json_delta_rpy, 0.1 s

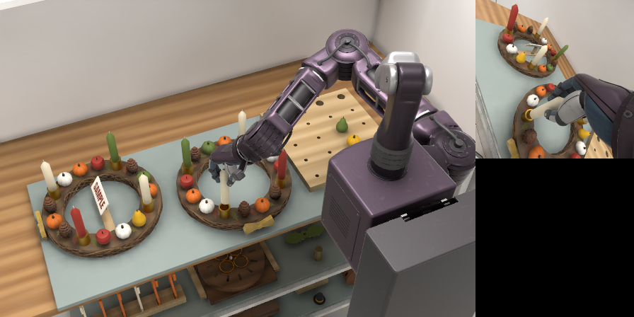R 361 185 1036, 0 0 -100, 87 49 0, 14, tips 13 25 104, 20 52 105, 5 53 105, -8 36 47, -18 35 43. Base. Camera -514 516 2074, 64 -27 -72, -40 -92 -1

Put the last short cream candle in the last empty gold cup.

{"arm": {"position": {"x": 0.3, "y": -0.2, "z": -1.1}, "grip": 0.00}}
